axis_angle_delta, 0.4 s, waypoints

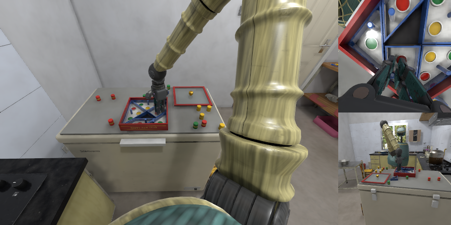R 590 -420 912, 0 0 -100, 97 -23 0, 11. Base. Head -43 40. Camera 113 -58 1386, 57 -52 -64, -68 -74 0

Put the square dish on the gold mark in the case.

position: 0.0 0.0 0.0; rotation: 0.36 0.89 0.28 0.1; gripper: 2.6
base: 0.0 0.0 0.0
